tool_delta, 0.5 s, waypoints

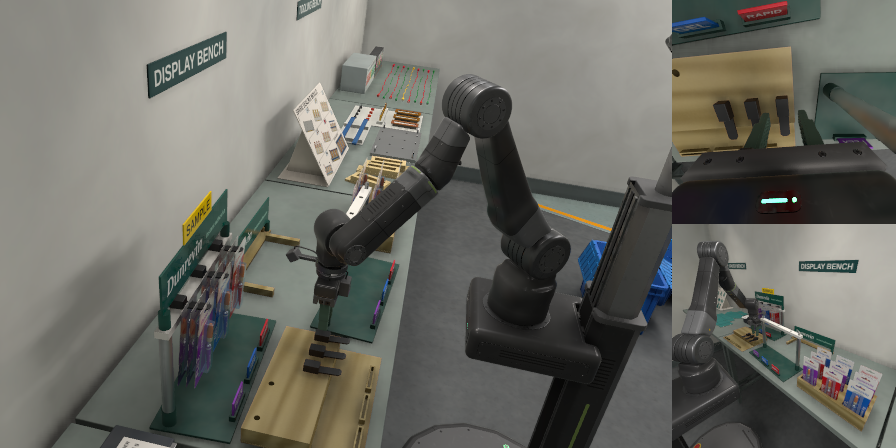R 56 786 1029, 0 100 0, 19 0 98, 40. Base. Camera 880, 5 47 88, 99 -10 0

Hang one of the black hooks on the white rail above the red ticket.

R500498543500500500500 B500500500
